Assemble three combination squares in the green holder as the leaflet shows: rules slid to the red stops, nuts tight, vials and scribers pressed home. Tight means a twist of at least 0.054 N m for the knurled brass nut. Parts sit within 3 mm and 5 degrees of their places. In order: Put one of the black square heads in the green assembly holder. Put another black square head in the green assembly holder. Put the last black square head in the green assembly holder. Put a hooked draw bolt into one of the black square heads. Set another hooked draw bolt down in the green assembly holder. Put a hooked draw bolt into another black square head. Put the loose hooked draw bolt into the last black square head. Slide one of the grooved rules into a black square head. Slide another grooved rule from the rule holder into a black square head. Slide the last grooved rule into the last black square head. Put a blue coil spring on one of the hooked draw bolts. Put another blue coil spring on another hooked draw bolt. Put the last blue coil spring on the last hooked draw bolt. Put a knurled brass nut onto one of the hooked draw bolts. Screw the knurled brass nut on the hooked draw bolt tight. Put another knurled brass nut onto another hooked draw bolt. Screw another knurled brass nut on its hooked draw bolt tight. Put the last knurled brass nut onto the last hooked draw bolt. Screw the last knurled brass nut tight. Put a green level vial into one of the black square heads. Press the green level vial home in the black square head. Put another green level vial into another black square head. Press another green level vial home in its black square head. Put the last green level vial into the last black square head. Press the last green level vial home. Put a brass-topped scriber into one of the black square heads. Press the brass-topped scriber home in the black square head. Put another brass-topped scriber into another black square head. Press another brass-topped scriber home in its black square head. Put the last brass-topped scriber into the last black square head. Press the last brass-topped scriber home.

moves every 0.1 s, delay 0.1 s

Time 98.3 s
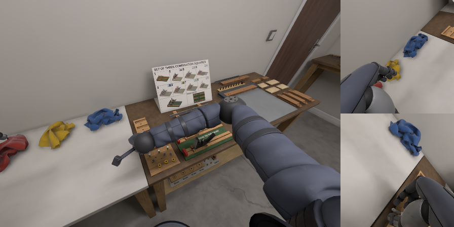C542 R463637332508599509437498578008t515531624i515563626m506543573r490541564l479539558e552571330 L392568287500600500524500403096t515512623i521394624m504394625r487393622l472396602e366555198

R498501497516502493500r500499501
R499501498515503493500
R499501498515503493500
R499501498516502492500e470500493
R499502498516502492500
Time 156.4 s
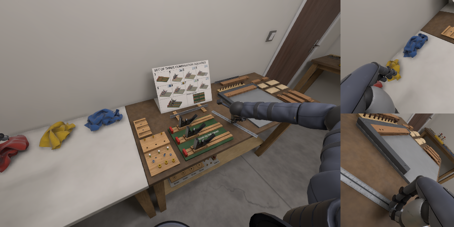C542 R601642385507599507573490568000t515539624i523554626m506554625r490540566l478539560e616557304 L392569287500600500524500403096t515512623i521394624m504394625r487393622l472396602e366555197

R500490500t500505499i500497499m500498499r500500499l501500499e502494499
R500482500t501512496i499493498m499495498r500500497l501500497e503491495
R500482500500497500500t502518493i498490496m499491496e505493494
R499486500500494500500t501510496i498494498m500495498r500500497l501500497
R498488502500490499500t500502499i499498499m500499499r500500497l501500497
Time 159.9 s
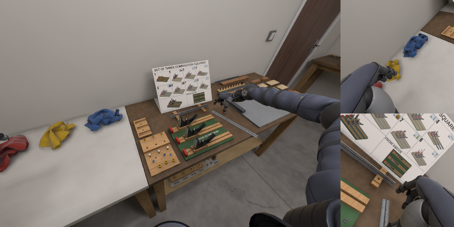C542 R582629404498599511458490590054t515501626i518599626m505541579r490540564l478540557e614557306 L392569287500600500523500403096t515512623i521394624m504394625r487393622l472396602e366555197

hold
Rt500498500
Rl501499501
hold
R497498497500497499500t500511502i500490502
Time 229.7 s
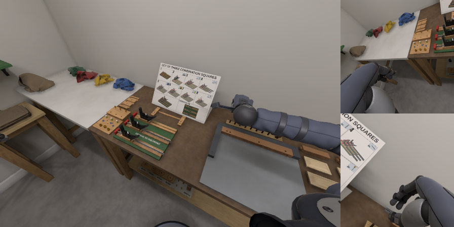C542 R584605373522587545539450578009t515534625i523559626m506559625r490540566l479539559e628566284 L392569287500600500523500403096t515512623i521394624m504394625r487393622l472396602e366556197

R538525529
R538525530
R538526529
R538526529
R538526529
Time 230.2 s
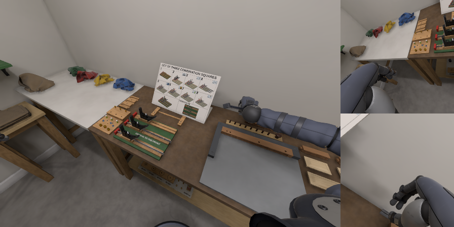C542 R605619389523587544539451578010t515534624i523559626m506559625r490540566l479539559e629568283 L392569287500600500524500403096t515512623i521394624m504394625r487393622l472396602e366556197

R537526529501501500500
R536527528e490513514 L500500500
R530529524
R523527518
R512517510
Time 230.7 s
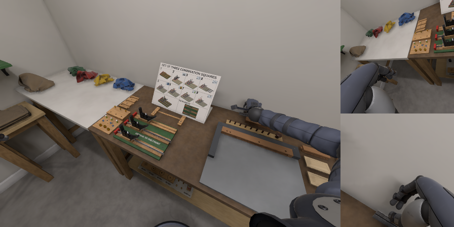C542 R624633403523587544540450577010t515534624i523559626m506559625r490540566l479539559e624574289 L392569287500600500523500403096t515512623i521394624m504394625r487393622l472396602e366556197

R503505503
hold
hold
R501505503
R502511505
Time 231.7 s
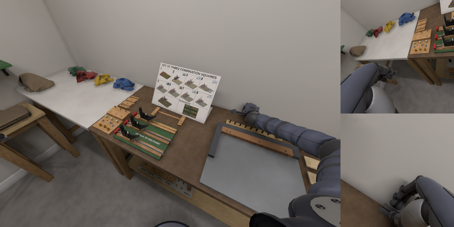C542 R626642406523586545540450577010t515534624i523559626m506559625r490540566l479539559e620580293 L392569287500600500523500403096t515512623i521394624m504394625r487393622l472396602e366556197

hold
R501501500
hold
Rt500504500i500494499m500496500
Rt500505500m500495500
Ri500494500m500495500
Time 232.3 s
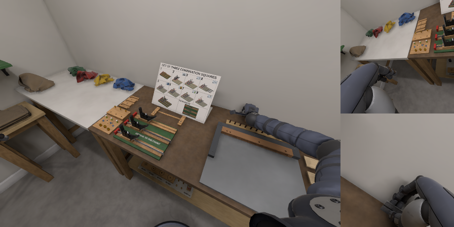C542 R627644406523586545540450577006t515536624i524556626m506557625r490540566l479539559e619581293 L392569287500600500524500403096t515512623i521394624m504394625r487393622l472396602e366556197

Ri500495500m500495500
Rt500504499i500498499m500499499r500500499
Rt501511496i499496497m500496497r500500497l500500498
Rt502518493i498494497m499494496
Rt502517493i498493497r500500497l501500497
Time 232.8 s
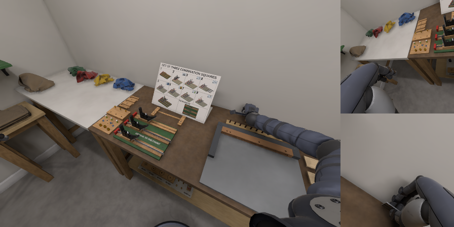C542 R626644406523587544540450577000t515539624i524553625m506552624r490540565l479539558e619581293 L392569287500600500524500403096t515512623i521394624m504394625r487393622l472396602e366556197

R499499500i498492497m499493497r500500497
R496498501l501501497
R492497502r500500497
R489497502500499500500l500500498
R486498503499498500500r499500497l500500498
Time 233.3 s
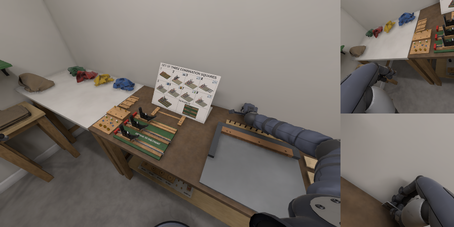C542 R624643406523587544540450577000t515540624i524553625m505552624r491540560l479540555e619581293 L392569287500600500524500403096t515512623i521394624m504394625r487393622l472396602e366556197

R482498504497498501500
R479498505495498503500
R478499506494498503500i498491496r500501498l500501498
R477499506494498503500
R477499506493498503500e492496512
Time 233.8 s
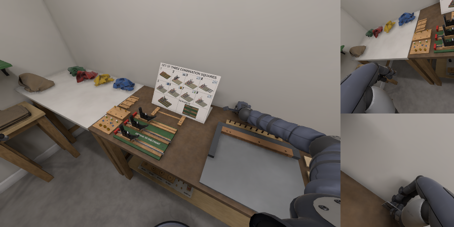C542 R613643409518590539538457582000t515540624i524552625m505552624r490541557l479540552e617581296 L392569287500600500524500403096t515512623i521394624m504394625r487393622l472396602e366556197

R476499507492498503500e491494512
R476499507492497504500i498492497r500502499l500501499
R475499507491497504500
R476499507489498504500
R477499507488498505500
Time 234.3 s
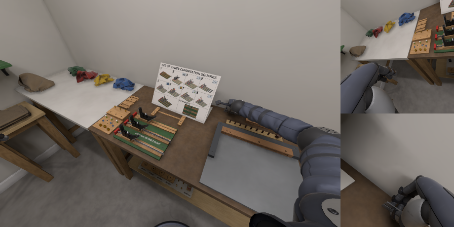C542 R600642412510596524537473589000t515540624i524552625m505552624r490543556l478542551e611580303 L392569287500600500524500403096t515512623i521394624m504394625r487393622l472396602e366556197

R478499507488498505500
R479499507489498504500
R484501505491498503500
R489502503493499503500
R495501502
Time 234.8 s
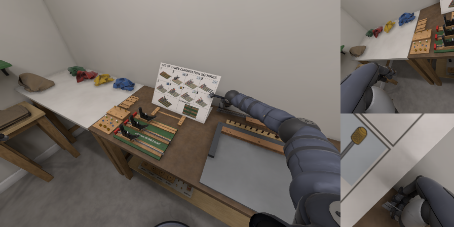C542 R589643414502600505535495594000t515540624i524552625m505552624r490543556l478542551e602579312 L392569287500600500524500403096t515512623i521394624m504394625r487393622l472396602e366556197

hold
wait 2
R500500499
R500501499
R500502500
R500502500
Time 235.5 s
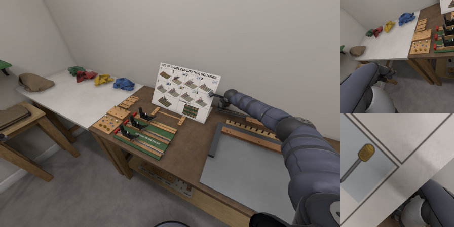C542 R588643415501600503535497594000t515540624i524552625m505552624r490543556l478542551e600579313 L392569287500600500524500403096t515512623i521394624m504394625r487393622l472396602e366556197

hold
hold
Rt501508497i498496498m500496498
Rt499500500i500499500m500499500
Rt500499500i500502500m500502500
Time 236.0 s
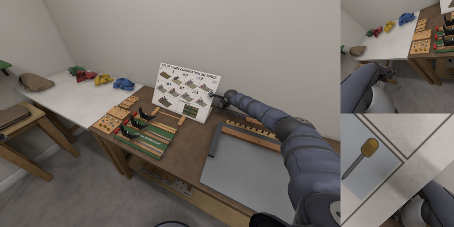C542 R588644415501600503535497594000t515539624i524552625m505552624r490543556l478542551e600579314 L392569287500600500524500403096t515512623i521394624m504394625r487393622l472396602e366556197

Rt500498500i501503500m500503500
Rt500497500i500504500m500504500
hold
Ri500504500m500503500r500499502l500499501
R500500500i500503500m500503500r500497503l501498505
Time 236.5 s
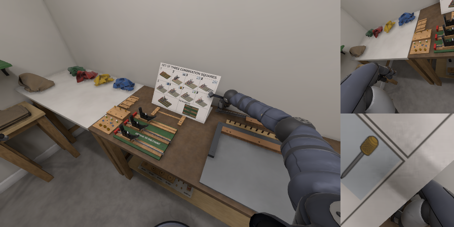C542 R588644415501600503535497594006t515536624i524556625m505556625r490543556l478542551e600579313 L392569287500600500524500403096t515512623i521394624m504394625r487393622l472396602e366556197

R504499499t500499500m501503500r500498506l500499504
R510498496r500499504l501498504
R519497493501500500500i499501500l500499504
R526498490502500499500t500499500r500500502l501499504
R531499488502500499500r500500502
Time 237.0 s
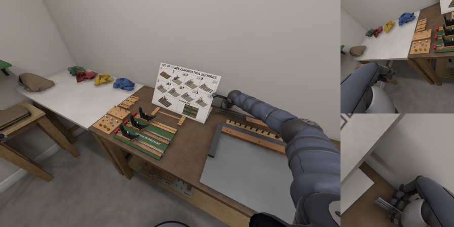C542 R594643413501600504535496594010t515535624i524559625m506560625r490540562l478539557e603579311 L392569287500600500523500403096t515512623i521394624m504394625r487393622l472396602e366556197

R532500487502500499500r500500502
R532499487r500500502l500500501e519492485
R532499488502500499500r500500502
R532499488r500500502
R532500487502500500500
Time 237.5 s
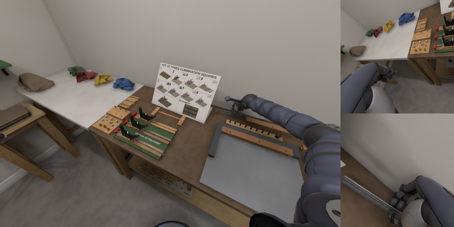C542 R612643406503600508535491593011t515534624i523560625m506560625r490540565l479539559e613576303 L392569287500600500523500403096t515512623i521394624m504394625r487393622l472396602e366556197

R525500490502500500500
R512500496
hold
hold
hold
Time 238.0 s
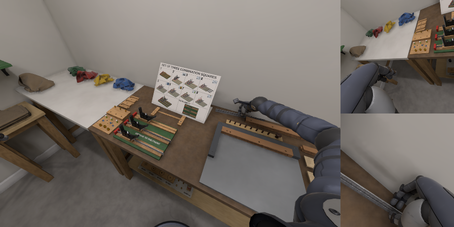C542 R620643403503599510535490593011t515534624i523560625m506560625r490540566l479539559e618575298 L392569287500600500524500403096t515512623i521394624m504394625r487393622l472396602e366556197

Rt500504500i500496500m500496500
hold
Rm500496500
Rt500504500i500496500m500496500
Ri500496500m500496500
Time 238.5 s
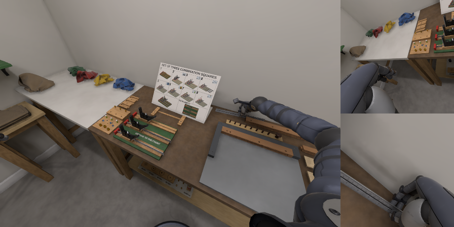C542 R620643403503599510535490593003t515538624i523556625m506556625r490540566l479539559e618575298 L392569287500600500523500403096t515512623i521394624m504394625r487393622l472396602e366556197

Rt500503500i500496500m500496500
Ri500499499m500499499
Rt501510496i499497498m499497498r500500498l500501499
Rt502517493i498494497m499494496r500500497l501500497
Rt502517493i498493497m499493496
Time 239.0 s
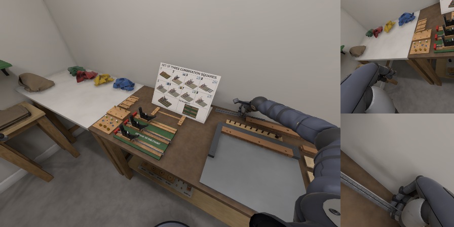C542 R620643403503599510535490593000t515540624i523553625m506553625r490540565l479539559e618575298 L392569287500600500524500403096t515512623i521394624m504394625r487393622l472396602e366556197

R500494499i498492497m500492496r500500497l501501497
R500484499i499492497r500500497l501500497
R501475492
R502471479r500500497l500500498
R500472467500501500500
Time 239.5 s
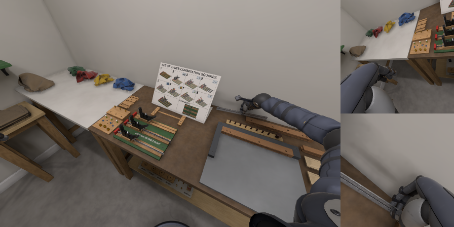C542 R620636400503599510535490593000t515541624i524553625m507553624r491540560l480539554e620572296 L392569287500600500524500403096t515512623i521394624m504394625r487393622l472396602e366556197

R491477458r499501497l500501498
R479482456499501499500
R470487459499502499500
R464491463r500501499l500501499
R460494465499501500500
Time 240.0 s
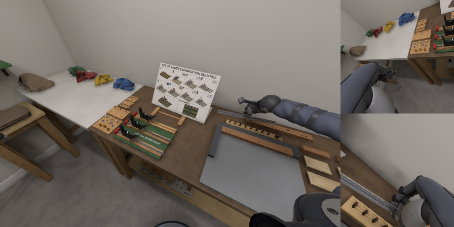C542 R611625379505599510537489592000t515541624i524553625m507553624r490541557l479540552e630562280 L392569287500600500524500403096t515512623i521394624m504394625r487393622l472396602e366556198

R458495468499502500500
R456497471r500501499l500501499
R453499473499501500500
R452500476499502500500
R452500478e490510521
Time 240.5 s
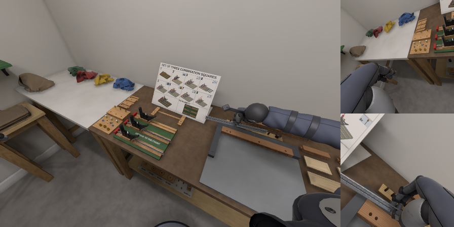C542 R587623363506599509540489591000t515541624i524553625m507553624r490542556l478542551e631562278 L392569287500600500524500403096t515512623i521394624m504394625r487393622l472396602e366556198

R451500480500501500500e486512526
R451500483500501500500e481518530
R450502485499502500500
R449503487
R448504490499501499500
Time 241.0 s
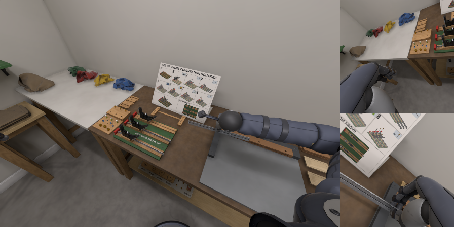C542 R560624353506599509543489590000t515541624i524553625m507553624r490542556l478542551e623570293 L392569287500600500524500403096t515512623i521394624m504394625r487393622l472396602e366556197

R448504494499502499500
R448504498e454520536
R448505504500501500500e452516533
R450505512500501500500e451514528
R458507519e457511521
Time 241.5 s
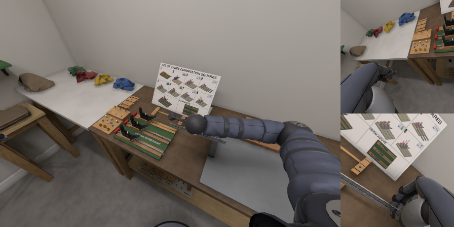C542 R532626352508599508545490589000t515541624i524553625m507553624r490542556l478542551e600583312 L392569287500600500524500403096t515512623i521394624m504394625r487393622l472396602e366556197

R470510524e469506514
R483509520
R494504509
hold
hold
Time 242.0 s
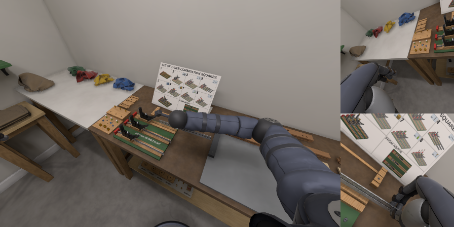C542 R520630361508599507545490589000t515541624i524553625m507553624r490542556l478542551e585586319 L392569287500600500524500403096t515512623i521394624m504394625r487393622l472396602e366556197

hold
hold
R499507499
R498513498499500501500
R497514498
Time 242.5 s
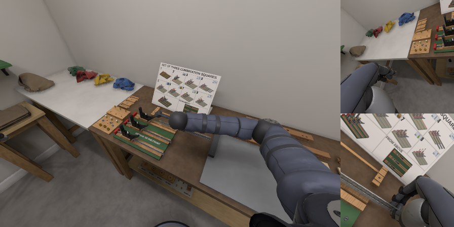C542 R520632361507599507545490589000t515541624i524553625m507553624r490542556l478542551e585587319 L392569287500600500523500403096t515512623i521394624m504394625r487393622l472396602e366556197

R496511501
R496507503
R495503504
R494501504
R495501504
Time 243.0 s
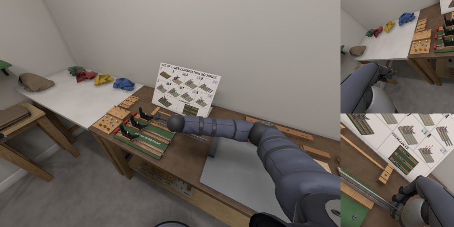C542 R518637362507600507545491589000t515541624i524553625m507553625r490542556l478542551e583589319 L392569287500600500524500403096t515512623i521394624m504394625r487393622l472396602e366556197

R495502504
R494502504500500501500
R490503504501500502500
R487504505501500502500
R491503503
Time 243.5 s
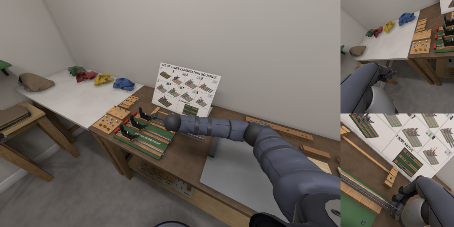C542 R513638364505600507545491589000t515541624i524553625m507553625r490542556l478542551e579590319 L392569287500600500524500403096t515512623i521394624m504394625r487393622l472396602e366556197

R496500501501500501500
hold
hold
hold
hold
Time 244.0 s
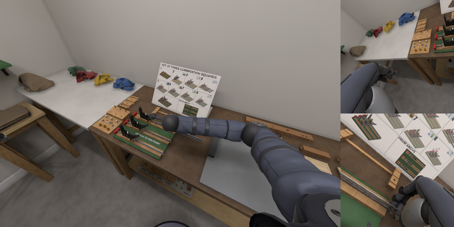C542 R512639365504600508546491589000t515541624i524553625m507553625r490542556l478542551e577591320 L392569287500600500524500403096t515512623i521394624m504394625r487393622l472396602e366556197

R489502506
R479503512500500501500e479499506
R475502513e476498507
R478500511
R480500510
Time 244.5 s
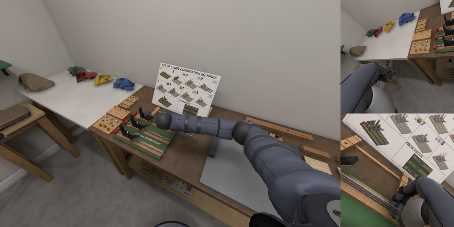C542 R504640369503600508546491589000t515541624i524553625m507553625r490542556l478542551e570591322 L392569287500600500524500403096t515512623i521394624m504394625r487393622l472396602e366556197

R480500510
R477500511
R474500513
R472500514
R472500514
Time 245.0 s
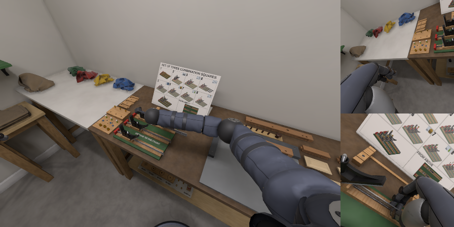C542 R491640376503600508546491588000t515541623i524553625m507553625r490542556l478542551e557590324 L392569287500600500524500403096t515512623i521394624m504394625r487393622l472396602e366556198

R475500513501500501500
R479500511
R484500508
R489500505e486495500
R494500503e493495501
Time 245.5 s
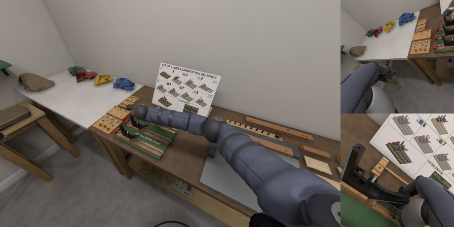C542 R480640382503600508546491588000t515541623i524553625m507553625r490542556l478542551e542589324 L392569287500600500523500403096t515512623i521394624m504394625r487393622l472396602e366556198

hold
Rt504516494r499501500
hold
Rt503512496i499495498m499494497r500501500
Rt501504498i500498499m500498499r501500500
Rt500499500i500501500m500501500
Rt500498500i500502500m500502500r500499500
Rt500497500i500503500m500503500
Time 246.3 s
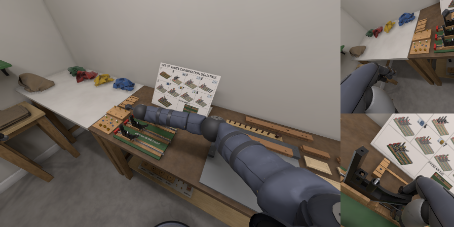C542 R479640382503600509546491588000t514540623i524554625m507554625r491543556l478542551e541588324 L392569287500600500524500403096t515512623i521394624m504394625r487393622l472396602e366556198

hold
Rt501498500
Rt501498500
R503498499
R511486495
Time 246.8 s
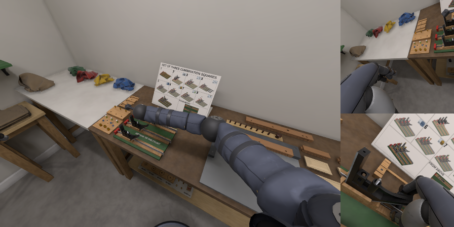C542 R479640382502600509546491588004t514538623i524557625m507557625r490542556l478542551e541588324 L392569287500600500523500403096t515512623i521394624m504394625r487393622l472396602e366556197

R521471490i500501500m500502500r500499502l500499501
R527460487r500499506l501498505
R525456487t500499501i500502501r500499506l500498504
R510460495m499501501r500499504l501497504e510481507
R491468504r500500502l501498503
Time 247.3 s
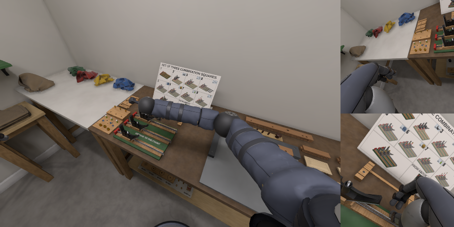C542 R489624377502600509546491588007t515536624i524558625m507558625r490541561l479540555e553584326 L392569287500600500523500403096t515512623i521394624m504394625r487393622l472396602e366556197

R474487512m499500500r500500502
R468505516
R479508511r500500502l500500501
R493503504r500500502
Rl500500501
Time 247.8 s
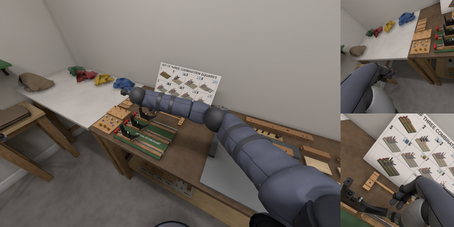C542 R479618382503600508546491588009t514535624i524559626m506559625r490540564l479538558e543578327 L392569287500600500524500403096t515512623i521394624m504394625r487393622l472396602e367556197

Rl500501501
hold
Rl500501501
Rt501498500i500502500
Rt500489502i499514502m499493494
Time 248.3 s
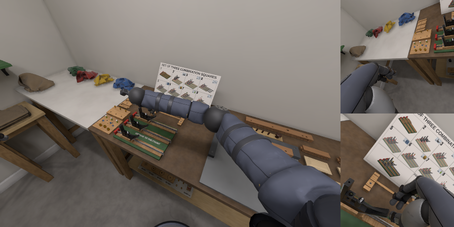C542 R479618382503600509546491588009t514535624i524559626m506559625r490540566l479539559e542579327 L392569287500600500523500403096t515512623i521394624m504394625r487393622l472396602e366556197

R501500500t500472503i498530503m499483476
Rt500461500i496538500m500485460
Rt501464496i493533495m501493459
Ri494519495m501500475
Rt500489497i495508497
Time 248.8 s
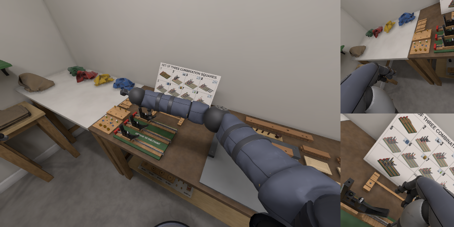C542 R479618382503600509546491588056t515499626i520597627m506542586r490540566l479539559e542579327 L392569287500600500524500403096t515512623i521394624m504394625r487393622l472396602e366556197

Rm500501496
hold
hold
R500498500 L500498500e500497500
R500493500e500492500 L500493500e500491499
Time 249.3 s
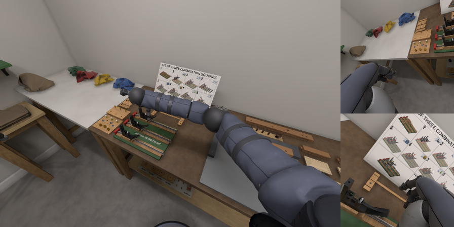C542 R479618382503600509546491588072t515488623i515605624m506544574r490540566l479539559e542579327 L392569287500600500524500403096t515512623i521394624m504394625r487393622l472396602e366556197

R500487500e500486500 L500487500e500486499
R500481500e500481500 L501482500e500481500
R500477499e500478500 L501476500e500478501
R501473499e500475501 L500472500e499477503
R501474500e500476501 L500474500e499477502
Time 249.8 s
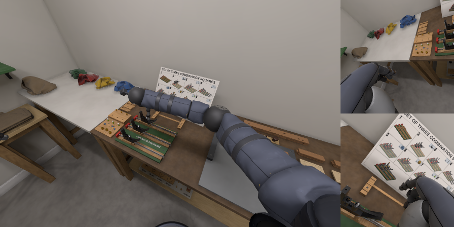C542 R479618382503600509546491588072t515488623i515605624m506544574r490540566l479539559e542579327 L392568287500600500523500403096t515512623i521394624m504394625r487393622l472396602e366557198

R500477500e499478500 L500478500e500479500
R500478500e499479500 L500478499e500479500
R500480500e500479500 L500479499e500479499
R500480500e500479500 L501481500e500479499
R501480500e500479500 L501480500e500479500
